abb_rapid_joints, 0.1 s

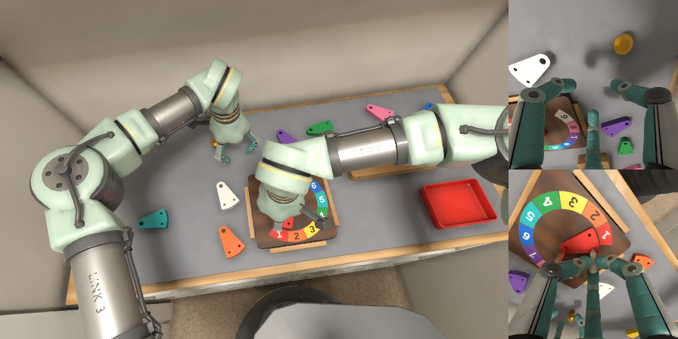R joints 105 -3 -104 96 -102 87 136, 403 108 103, 1 2 -100, -41 91 1, 7, tips 0 -12 146, 10 5 146, -10 5 146. L joints 96 34 -102 79 -114 99 44, 583 222 78, 0 0 -100, 87 49 0, 55, tips 0 35 146, 31 -18 147, -31 -18 146. Torso joints 299. Base. Camera 232 127 683, 43 6 -90, 3 -100 -5
T_ROB_R: MoveAbsJ [105.2,-3.1,-104.2,96.3,-102.0,86.7,136.2], vmax, fine, tool0;
T_ROB_R: g_MoveTo 6.8;
T_ROB_R: Set_thumb [0.0,-11.6,146.1];
T_ROB_R: Set_index [9.9,5.5,146.0];
T_ROB_R: Set_middle [-9.9,5.5,146.1];
T_ROB_L: MoveAbsJ [96.0,33.6,-102.0,79.2,-113.9,98.7,43.7], vmax, fine, tool0;
T_ROB_L: g_MoveTo 54.9;
T_ROB_L: Set_thumb [0.0,35.5,146.2];
T_ROB_L: Set_index [30.7,-17.7,146.7];
T_ROB_L: Set_middle [-30.9,-17.6,146.4];
Set_torso [299.1];
Set_base [0.0,0.0,0.0];

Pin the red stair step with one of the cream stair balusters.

T_ROB_R: MoveAbsJ [104.5,-3.1,-104.7,96.5,-102.7,86.1,136.8], vmax, fine, tool0;
T_ROB_R: g_MoveTo 0.0;
T_ROB_R: Set_thumb [0.0,0.6,139.9];
T_ROB_R: Set_index [-4.3,-3.3,137.0];
T_ROB_R: Set_middle [5.5,-3.9,135.8];
T_ROB_L: g_MoveTo 54.7;
T_ROB_L: Set_thumb [0.0,35.0,146.2];
T_ROB_L: Set_index [30.5,-18.1,146.8];
T_ROB_L: Set_middle [-30.7,-18.5,146.7];
